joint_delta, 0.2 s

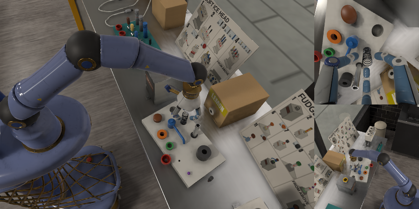R joints 11 45 0 77 0 58 -19, 610 -101 99, 0 0 -100, 99 16 0, 44, tips 0 -30 146, 26 15 146, -25 15 146. Torso joints 585. Camera 343 -461 847, 19 50 -84, 94 -34 1

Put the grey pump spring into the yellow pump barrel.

R500500500500500500500491t500505500i496498500m504498500
